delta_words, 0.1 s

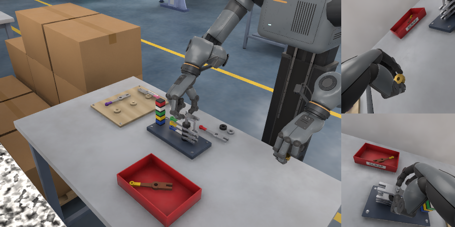R 58 514 772, 22 94 -24, -85 6 -52, 10, tips 18 27 108, 25 63 110, 6 45 64, -14 43 56. L 339 544 628, -1 100 0, 81 1 59, 21, tips 16 -27 123, 25 -65 125, 6 -64 125, -14 -42 56. Base. Camera 619, 1 55 84, 100 -2 0

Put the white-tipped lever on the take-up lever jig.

R left 1 down 5 away 1 tipaway 0 close 10t501503499i500494497m500500500r500500500 L right 0 close 15t502484496i500509497m499508497r500500500 B500500500
